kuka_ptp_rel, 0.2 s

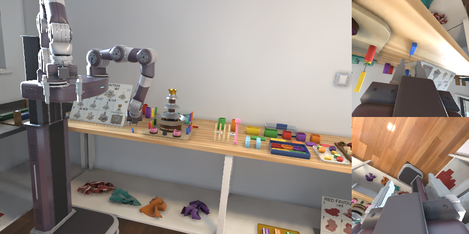R joints 46 -13 47 97 0 48 0, 277 -409 1136, 0 1 -100, -71 -70 0, 94. L joints -7 77 2 120 -74 36 27, 237 293 855, -36 61 -71, -87 -50 1, 29. Torso joints 827. Base. Camera 896 -1207 1337, -24 94 -25, 96 26 6

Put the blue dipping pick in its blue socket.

L: PTP_REL {A1 0.01, A2 0.03, A3 -0.01, A4 -0.16, A5 0.17, A6 0.05, A7 -0.23}
